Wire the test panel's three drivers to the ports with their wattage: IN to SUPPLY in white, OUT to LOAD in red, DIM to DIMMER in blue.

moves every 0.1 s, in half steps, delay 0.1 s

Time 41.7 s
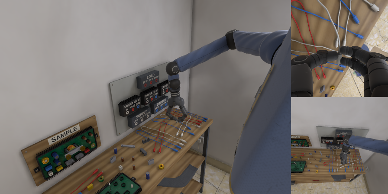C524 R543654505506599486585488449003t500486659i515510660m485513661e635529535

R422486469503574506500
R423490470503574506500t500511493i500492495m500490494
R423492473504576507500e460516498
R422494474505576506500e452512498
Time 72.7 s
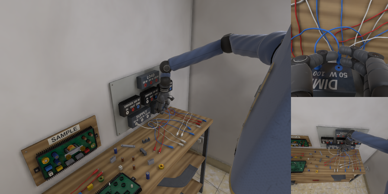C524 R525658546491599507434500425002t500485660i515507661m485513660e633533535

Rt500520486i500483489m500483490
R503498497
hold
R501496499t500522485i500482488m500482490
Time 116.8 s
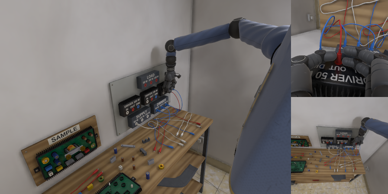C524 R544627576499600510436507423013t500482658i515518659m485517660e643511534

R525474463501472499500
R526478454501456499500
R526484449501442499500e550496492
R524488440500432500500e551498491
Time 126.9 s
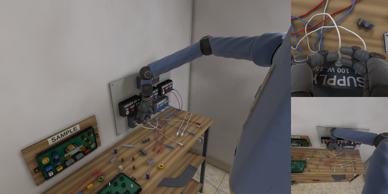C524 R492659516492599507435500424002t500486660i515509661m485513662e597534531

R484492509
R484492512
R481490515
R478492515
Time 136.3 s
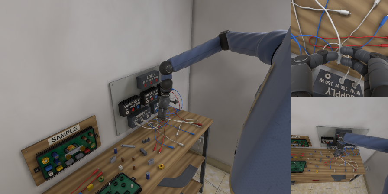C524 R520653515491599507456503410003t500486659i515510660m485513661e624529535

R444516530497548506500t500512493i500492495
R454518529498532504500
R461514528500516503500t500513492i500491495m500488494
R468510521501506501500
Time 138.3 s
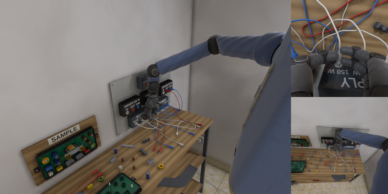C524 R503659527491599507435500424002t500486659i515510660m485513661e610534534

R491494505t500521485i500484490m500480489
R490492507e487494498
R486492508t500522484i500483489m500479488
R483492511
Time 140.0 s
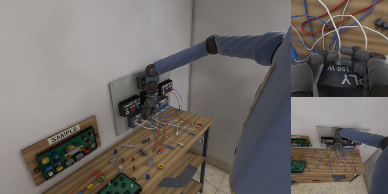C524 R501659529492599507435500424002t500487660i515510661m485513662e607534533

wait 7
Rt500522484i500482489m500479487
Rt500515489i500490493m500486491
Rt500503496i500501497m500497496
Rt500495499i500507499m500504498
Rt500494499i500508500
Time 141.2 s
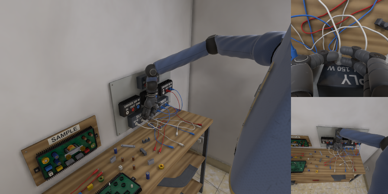C524 R501659529492599507435500424003t500487659i515510660m485513661e608534533

Rt500494500m500504499
Rt500498500i500503501m500502500
hold
R502494496i500499500
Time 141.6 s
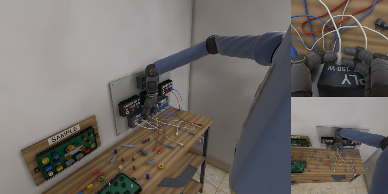C524 R501659529492599507435500424014t500481658i515518660m485517660e608534533

R507484493
R515472489500498500500
R523462484500490500500
R533456480500478500500
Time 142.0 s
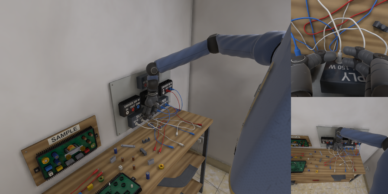C524 R504654527492599506438500422013t500481658i515517660m485517660e611531534

R543454479497460500500
R552454479494444500500
R559454481494432500500
R566456486494426500500
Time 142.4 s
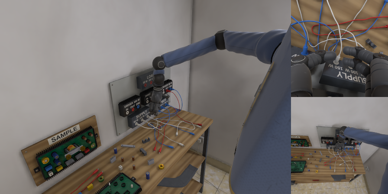C524 R513646523490599502466498406013t500481658i515517660m485517660e621528535

R568460488494424497500e565468502
R570466490494424497500e557468499
R570470493494424497500
R572476496495424494500
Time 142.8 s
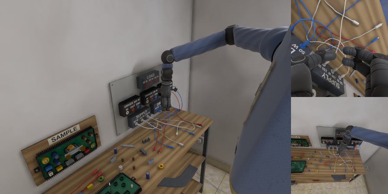C524 R528638521492599493522495403013t500481658i515517660m485517660e636521535

R574478500495424494500
R575480501495424494500e534480496
R576484503496424493500
R576486506499424493500
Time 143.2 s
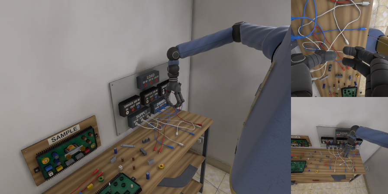C524 R544634521500599487571490430013t500481658i515517660m485517660e646517534

R575490507499424493500
R578496507497424491500
R579500509499424490500e524492497
R577504510500424492500e526492495
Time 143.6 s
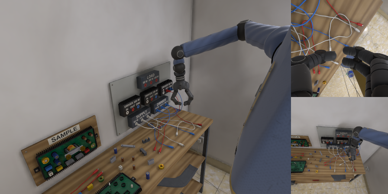C524 R561633523511599488597486479013t500481658i515517660m485517660e653515533

R576510509502424493500e533498494
R573514508503428492500e533498494
R566518507505434493500e529486493
R557522502503440494500e527490494
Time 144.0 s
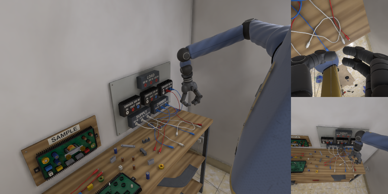C524 R578636526519598498593482533013t500481658i515517660m485517660e660514532

R543520499502450496500
R531522496502462496500
R521520494503474497500
R512512492501484499500
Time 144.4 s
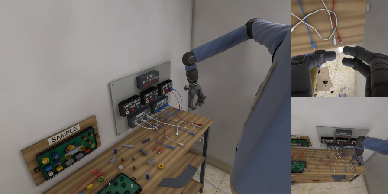C524 R587642526521598507574479564013t500481658i515517660m485517660e665514530

R505504493500492500500
hold
hold
R500510497e504518499
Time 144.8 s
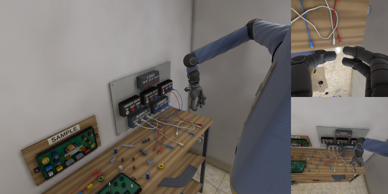C524 R588643526521598508572479566013t500481658i515517660m485517660e666514530

R500524497
R502536496500496500500
R499542496500492503500
R502556493497488503500
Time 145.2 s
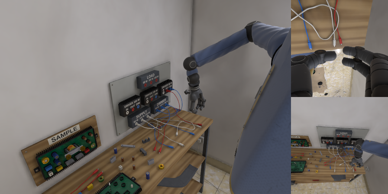C524 R588649526520598508571480568013t500481658i515517660m485517660e665518531

R503564494496484504500
R503570494497482506500e499526501
R503572494497482506500e499528501
R500568494497486506500e510542499
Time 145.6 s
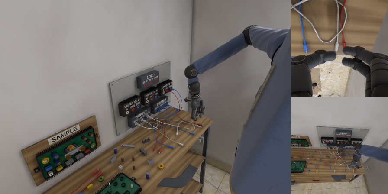C524 R588666525517598507561484577013t500481658i515517660m485517660e663524532

R502562496498490504500e511548498
R502550496500494503500
R502540496
R500528494
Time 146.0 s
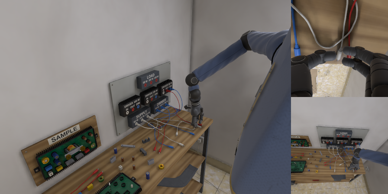C524 R588678525515599507558485580013t500481658i515517660m485517660e663531532

R499518496e504520499
Re509518497
hold
hold
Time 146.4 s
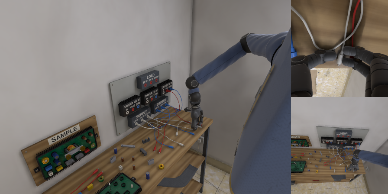C524 R588681524515599507558485580013t500481658i515517660m485517660e662534532

hold
hold
hold
hold
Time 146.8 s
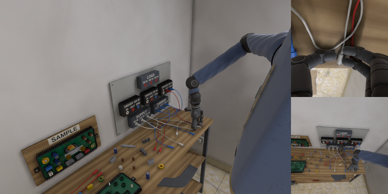C524 R588681524515599507558485580013t500481658i515517660m485517660e662534531

hold
R500500497
R500506497
R500508497
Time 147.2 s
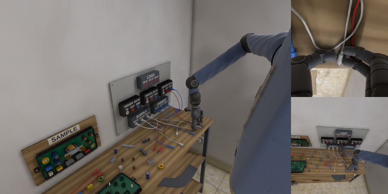C524 R588682524514599507558486580013t500482658i515517660m485517660e662534532

R501496499
Rt500499502i500501500m500500501
hold
hold
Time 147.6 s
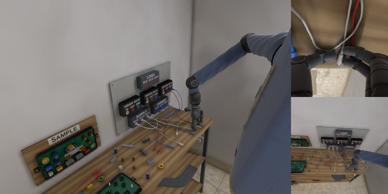C524 R588682524514599507558486580013t500482658i515517660m485517660e663534531

hold
hold
R500498497
Rt500504501i500495500m500495500
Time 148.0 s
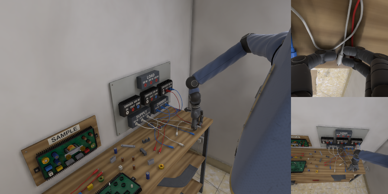C524 R588681524514599507558486580013t500482658i515517660m485517660e663534531

hold
R499498499500500500500t500504500i500495500m500495500
Rt500504500i500495500m500499500
Rt500499500i500495500m500501500
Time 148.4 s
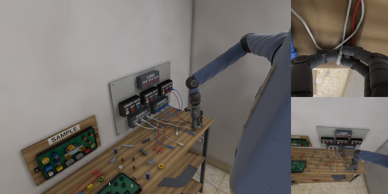C524 R588681524514599507558486580005t500486659i515513660m485513660e662534531

Ri500495500
Ri500494499
Ri500494499
Rt500504498i500497498m500497498
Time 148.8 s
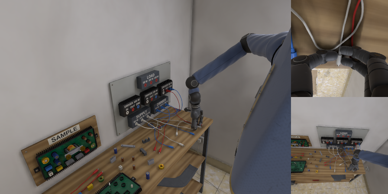C524 R588681525514599507558486580005t500484659i515509661m485514660e662534531

hold
R502494496
R500482497m500497499
R499468499500502500500
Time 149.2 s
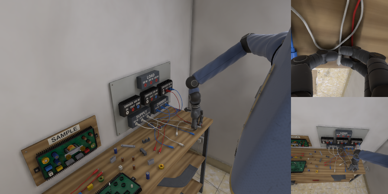C524 R588680524514599507558486580003t500485658i515509660m485514660e663534531

R496450501500508500500i500497498m500497499
R493436504500516500500t500504498m500496499
R487424507499532501500t500505498i500496498
R483416511496548501500m500496498e513470499
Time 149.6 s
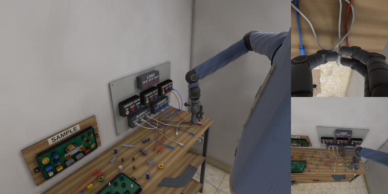C524 R586668526514599505568487572003t500486659i515509660m485513660e667530531

R480410516496560501500t500506497i500495497m500495498
R475408520497568503500
R474414522497572503500t500507496i500494497m500494497
R471420522496574504500
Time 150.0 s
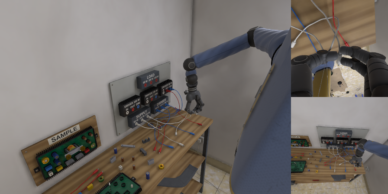C524 R582651529512599497592490538003t500486659i515509660m485513660e669525530

R469426523497578506500t500508496m500493497e509484495
R469434523498578504500t500508495i500493496e510486496
R469440523500578506500e512492495
R469446523501580504500t500509495i500492496m500492496e516494496
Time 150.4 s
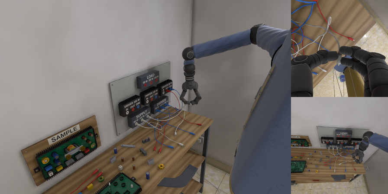C524 R575637535505599490598493481003t500486659i515509660m485513660e672522529

R468452524501582504500e511494498
R465460524503582506500t500510494i500492495m500491496e509498497
R465466524503582506500e501498499
R464470523504582504500t500512493i500491494m500490495
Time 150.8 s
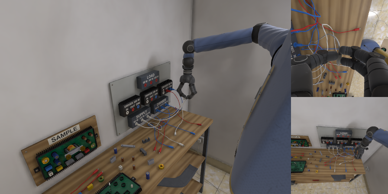C524 R568627541495599491569497428003t500486659i515509661m485513660e674520528

R464478523504582504500
R464484526506582503500
R461486528506582503500t500513492i500489494m500489494e474500508
R458490528507582502500e466494510
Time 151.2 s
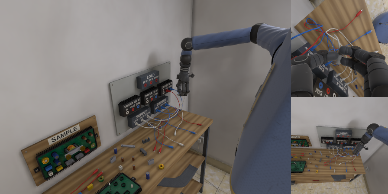C524 R558623548490599500507501400002t500486659i515509661m485513660e671520529

R456498529507582502500e454496512
R455502528507578502500t500515491i500488493m500487494e441494513
R456508529507572499500e436480513
R459510530506560500500e429484511
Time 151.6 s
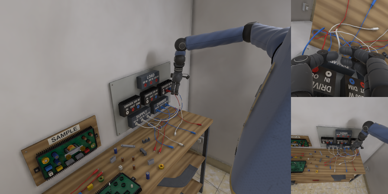C524 R550624555492599508457504410002t500486659i515508661m485513661e662518531

R461510531504540499500t500516489i500487491m500486492
R465512527503522500500
R472510520503510500500
R481504512t500518488i500485491m500485491
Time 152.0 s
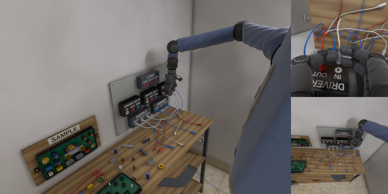C524 R542628562496599512434506425002t500486659i515508661m485513661e649516534

R491500503
R499498499
Rt500519487i500484490m500483491
hold
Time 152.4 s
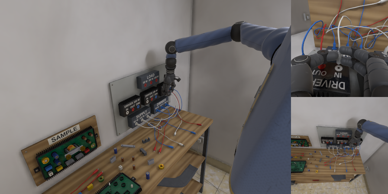C524 R540628563496599513434507425002t500486660i515508661m485513661e646517534

hold
Rt500520486i500483489m500482490
hold
R502496496t500521485m500481489
Rt500522485i500482488
hold
Rt500523484m500480488
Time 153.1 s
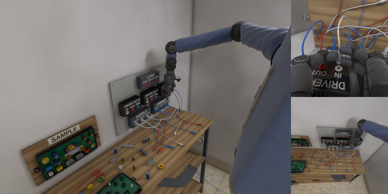C524 R540628563496599513434507425002t500486660i515508661m485513661e646517534

Rt500523483i500481487
R499498499
R496498501
R494498503500498500500
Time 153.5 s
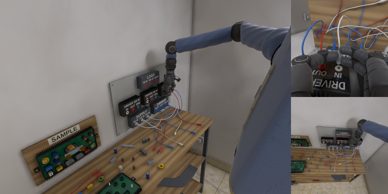C524 R540629564496599513434507425002t500487660i515508661m485513661e646517534

R493498501
R494498500500498500500
R494498500500498500500
R494496503
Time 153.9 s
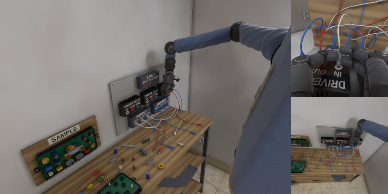C524 R539629565496599512435507424002t500487660i515508661m485513661e644517534

R493496504
R491496503
R491494503
R493492504
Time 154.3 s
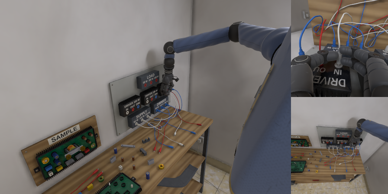C524 R537629566496599512436507424002t500487660i515508661m485513661e642517534

R491492505
R487492509
R483492511
R484490509i500480487m500479487
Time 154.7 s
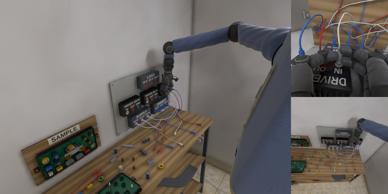C524 R536629567496599512436507424001t500487660i515508661m485513662e640517535

R484490509
R484490509
R481490512
R480492513
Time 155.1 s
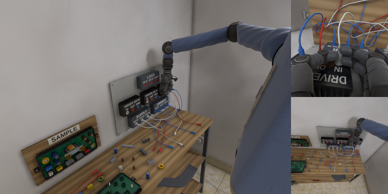C524 R536629567497599512436507424001t500487660i515508661m485513662e639517535

R499498499500500500500
hold
hold
hold
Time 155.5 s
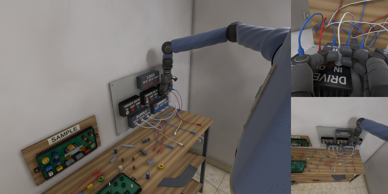C524 R536629567497599511436507424001t500487660i515508661m485513661e639517535

hold
hold
R500496497
hold
hold
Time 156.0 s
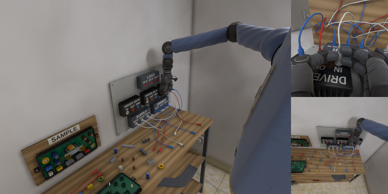C524 R536629567497599511436507424001t500487660i515508661m485513662e640517535

hold
hold
R502496496
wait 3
Rt500522484i500482488m500480488
Rt500513490i500491492m500489492
Rt500500496i500503497m500499497
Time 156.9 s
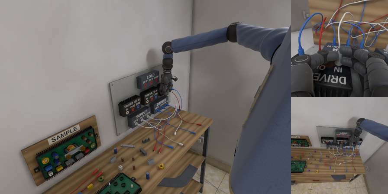C524 R536629567497599511436507424001t500487660i515508661m485513662e640517535

Rt500495499i500509499m500504499
Rt500494499i500509499m500504499
Rt500494501i500507501m500504500
Rt500498500i500503500m500502500
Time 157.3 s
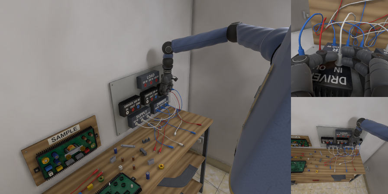C524 R536629567497599511436507424012t500482658i515516660m485516660e640517535

Ri500500501
R502492496t500501500i500499500m500499500
R506482492e499480499
R513472482500496500500e510466496
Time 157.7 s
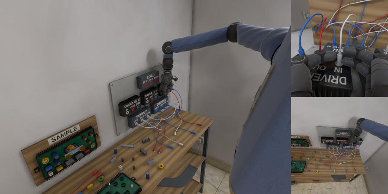C524 R536629567497599511436507424014t500481658i515517660m485517660e641517535

R520464468500488500500
R523464451501474499500
R519464438501458499500
R513468423500446497500
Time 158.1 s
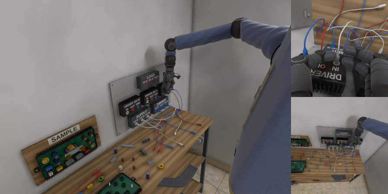C524 R540622559495599512447508415013t500481659i515517660m485517660e648511533

R505472411500440497500
R494476402500436497500e511492498
R486482396500436497500e499488499
R479488394501438499500e489490500
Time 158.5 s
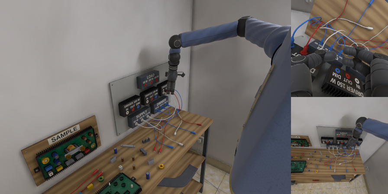C524 R541617543492599510484509402013t500481659i515517660m485517660e652509533

R473492394501440499500e480496502
R469496393499440499500e467494503
R463500392499442499500e457494504
R460504392500444500500e452498504
